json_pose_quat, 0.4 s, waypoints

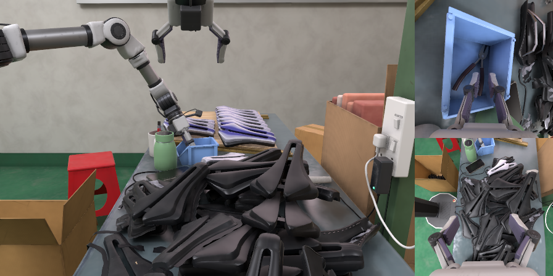R 667 -90 419, -4 57 -82, 100 6 0, 96. L 635 509 46, 48 -29 -83, 24 -87 44, 19. Camera 704 -741 453, -1 96 -28, 100 1 0
{"right": {"position": [0.667, -0.090, 0.419], "rotation": [0.217, -0.656, -0.694, -0.202], "gripper": 0.096}, "left": {"position": [0.635, 0.509, 0.046], "rotation": [0.192, 0.941, 0.175, 0.218], "gripper": 0.019}}

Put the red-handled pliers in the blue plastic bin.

{"left": {"position": [0.635, 0.510, 0.064], "rotation": [0.192, 0.941, 0.174, 0.218]}}
